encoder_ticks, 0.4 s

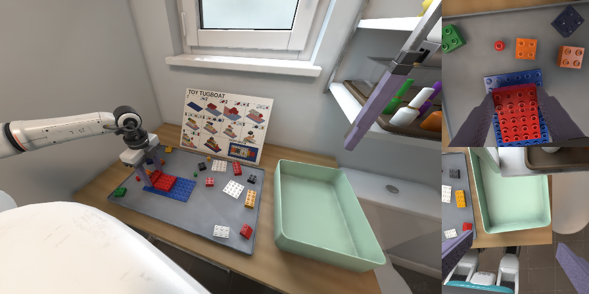R joints 136 25 -106 86 -50 98 -122, 426 -112 359, 0 0 -100, 0 -100 0, 128. L joints 108 96 -117 116 -96 83 -55, 323 466 45, 0 0 -100, 97 26 0, 62. Torso joints 373. Base. Head 31 40. Camera 143 44 512, 65 40 -64, 52 -85 0
3592,2329,842,3021,1483,3167,658,128,3281,3145,713,3366,958,2987,1426,62,373,0,0,2048,2406,2504

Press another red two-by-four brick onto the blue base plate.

3592,2329,842,3021,1483,3167,658,128,3266,3142,702,3365,949,2963,1429,50,373,0,0,2048,2406,2504
